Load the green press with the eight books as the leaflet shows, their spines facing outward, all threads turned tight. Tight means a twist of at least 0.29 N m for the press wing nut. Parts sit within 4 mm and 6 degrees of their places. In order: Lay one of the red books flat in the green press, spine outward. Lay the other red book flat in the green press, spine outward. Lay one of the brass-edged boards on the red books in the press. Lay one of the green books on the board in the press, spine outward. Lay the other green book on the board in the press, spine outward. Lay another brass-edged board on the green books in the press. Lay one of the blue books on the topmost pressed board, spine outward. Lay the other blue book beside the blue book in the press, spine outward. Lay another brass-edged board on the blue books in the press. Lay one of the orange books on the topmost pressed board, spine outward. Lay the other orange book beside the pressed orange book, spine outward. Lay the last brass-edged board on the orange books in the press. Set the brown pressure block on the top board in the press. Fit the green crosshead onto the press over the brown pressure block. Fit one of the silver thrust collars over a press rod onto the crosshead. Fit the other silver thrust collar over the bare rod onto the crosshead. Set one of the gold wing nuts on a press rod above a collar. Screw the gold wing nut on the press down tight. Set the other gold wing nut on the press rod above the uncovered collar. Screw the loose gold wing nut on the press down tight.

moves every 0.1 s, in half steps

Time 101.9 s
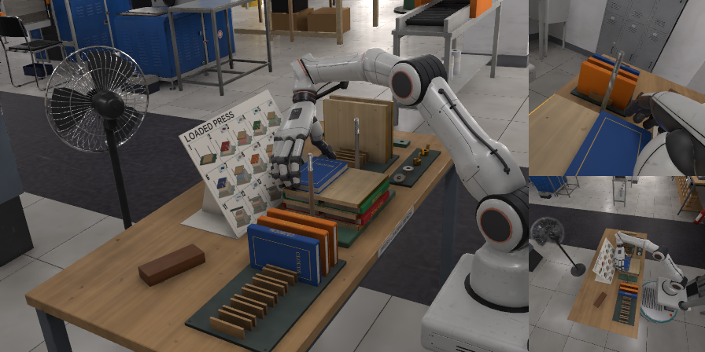C525 R521672608522596480445496416136t521457659i530674659m506674660r482672657l461663634e578600566

Rl498509491
Rt500501499l499504496
hold
hold
R500480503
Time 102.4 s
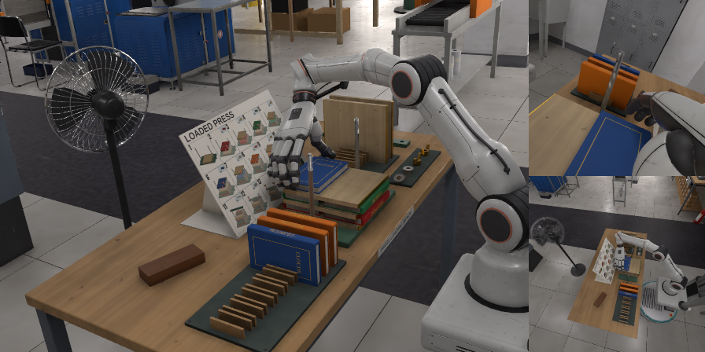C525 R521672608522596480445495416136t521457656i530675658m506676659r482676653l458672625e578600566

R498460506502500501500
R491446496507506500500
R478442479516512499500
R467446463523516499500
R459452455527520500500
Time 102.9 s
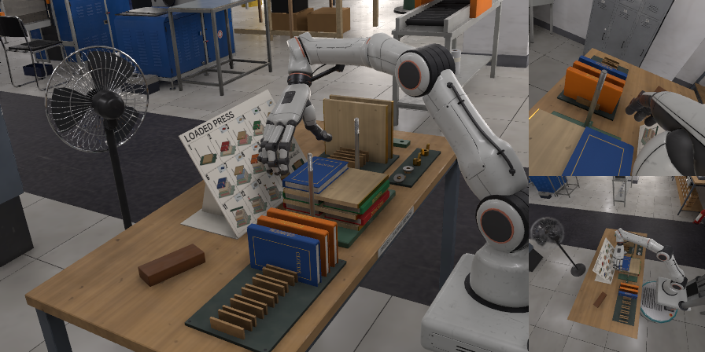C525 R516659605522597491438506422136t521457656i530675658m506676658r482676653l458672625e580593559

R457452451530522503500
R458452449532522504500
R459452448532520504500
R460454446532520504500
R463456443531520505500
